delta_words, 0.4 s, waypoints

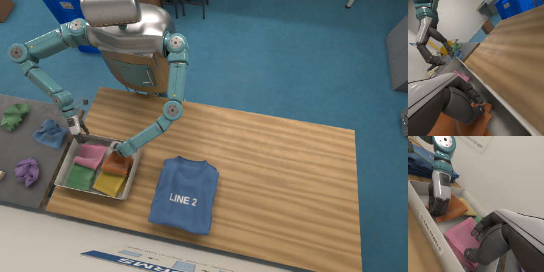R -639 1090 431, 12 98 -13, 14 -15 -98, 29, tips 15 25 124, 21 69 125, 4 69 125. L -471 1179 376, -3 100 -2, 94 2 -34, 5, tips 16 -39 122, 21 -57 124, 4 -61 125. Base. Camera 1982, -1 93 37, 100 1 0

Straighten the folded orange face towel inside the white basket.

R right 0t500500500i500499500m500499500 L right 2 up 15 cw 1 tipright 1 close 5t501487495i500510496m500506498 B500500500
